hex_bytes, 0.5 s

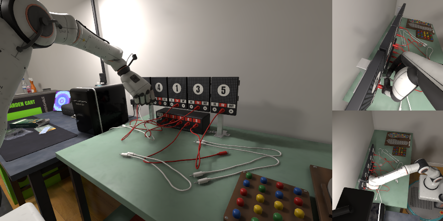R -118 199 840, 5 89 46, 76 26 -59, 0, tips 25 53 155, 26 79 157, 9 64 92, -14 61 81, -31 59 74. Base. Camera 1097, -2 28 96, 100 6 0

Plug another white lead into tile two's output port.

803808819800800800FFF800800800800800800800800800800800800800800800800800800
